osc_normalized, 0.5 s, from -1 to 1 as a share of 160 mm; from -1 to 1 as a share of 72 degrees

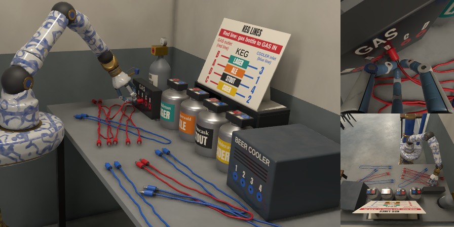R 623 229 829, 52 -18 -84, -77 -53 -36, 10, tips 0 -9 144, 13 9 146, -12 7 146. Base. Camera -202 -1610 1478, 46 82 -33, 88 -47 6

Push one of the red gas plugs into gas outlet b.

[-0.018, 0.005, 0.021, 0.000, 0.000, 0.000, 0.64, 0.000, -0.024, 0.001, 0.000, 0.000, 0.000, 0.000, 0.000, 0.000, 0.000, 0.000, 0.000]
